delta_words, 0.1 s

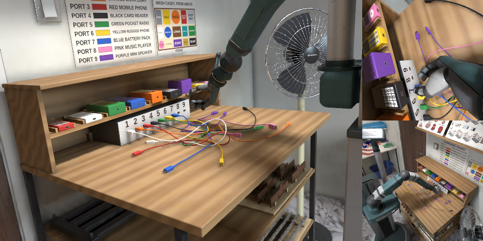R 21 233 1223, -89 24 38, 37 87 33, 26, tips 15 26 125, 24 67 126, 7 68 125. Base. Camera 1117, -2 25 97, 100 8 0

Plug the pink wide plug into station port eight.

R right 0 open 1t500500500i500500500m500500500 B504500500
